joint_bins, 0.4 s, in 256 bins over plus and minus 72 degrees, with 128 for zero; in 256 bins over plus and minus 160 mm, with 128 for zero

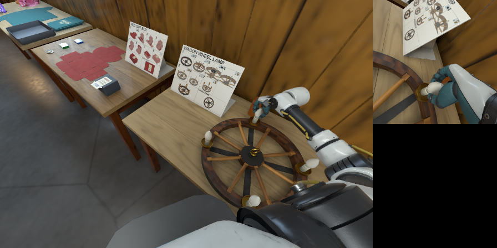R joints 1 59 87 57 -53 5, 445 -569 913, -1 0 -100, 99 -11 -1, 27, tips 15 26 124, 24 68 125, 6 68 126, -10 40 61, -21 40 56. Torso joints 407. Base. Camera 67 -32 1503, 58 -21 -78, -34 -94 0

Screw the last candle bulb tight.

139 106 131 69 95 198 31 128 128 128 128 128 128 128 128 128 128 129 125 127 129 125 128 128 128 128
